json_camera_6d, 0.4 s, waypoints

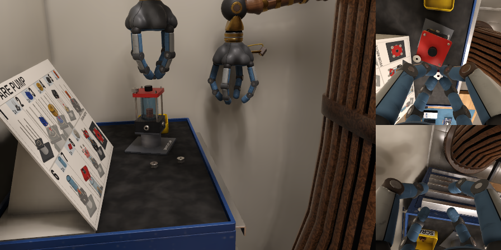R 149 -95 1189, 2 95 31, -43 29 -86, 62, tips 0 -40 179, 41 0 179, -1 41 178, -40 0 179. L -91 -141 944, 2 95 30, 56 -26 78, 13, tips 0 17 179, 17 0 178, 0 -16 179, -16 0 179. Base. Camera 382, -2 -95 -31
{"right": {"position": [0.149, -0.095, 1.189], "rotation": [0.904, 0.117, -0.412, -0.428, 0.285, -0.857], "gripper": 0.062, "thumb": [0.000, -0.040, 0.179], "index": [0.041, 0.000, 0.179], "middle": [-0.001, 0.041, 0.178], "ring": [-0.040, 0.000, 0.179]}, "left": {"position": [-0.091, -0.141, 0.944], "rotation": [-0.825, -0.153, 0.544, 0.565, -0.262, 0.783], "gripper": 0.013, "thumb": [0.000, 0.017, 0.179], "index": [0.017, 0.000, 0.178], "middle": [0.000, -0.016, 0.179], "ring": [-0.016, 0.000, 0.179]}, "base": [0.000, 0.000, 0.000]}

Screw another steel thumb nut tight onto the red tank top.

{"right": {"position": [0.149, -0.096, 1.189], "rotation": [0.904, 0.117, -0.412, -0.428, 0.285, -0.858], "gripper": 0.062, "thumb": [0.000, -0.041, 0.179], "index": [0.041, 0.000, 0.179], "middle": [-0.001, 0.041, 0.178], "ring": [-0.040, 0.000, 0.179]}, "left": {"position": [-0.079, -0.152, 0.990], "rotation": [-0.999, 0.032, -0.037, -0.045, -0.310, 0.950], "gripper": 0.000, "thumb": [0.000, 0.007, 0.173], "index": [0.003, 0.000, 0.170], "middle": [0.000, 0.000, 0.170], "ring": [-0.002, 0.000, 0.171]}, "base": [0.000, 0.000, 0.000]}
